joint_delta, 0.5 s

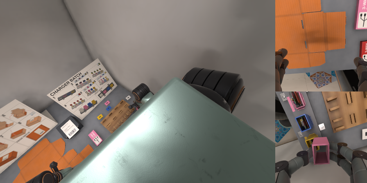R joints -26 0 131 0 -104 8, 276 -239 136, 1 0 -100, 99 -14 1, 24, tips 0 -21 144, 12 20 146, -12 20 146. L joints -31 15 134 14 -102 101, 250 268 141, 0 0 -100, 0 -100 0, 126, tips 0 75 145, 12 -74 147, -12 -74 147. Torso joints 870. Base. Camera 102 -50 816, 36 -35 -87, -69 -72 0

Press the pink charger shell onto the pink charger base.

R463499502497531504485t500526488i500477491m500477491 B500500500
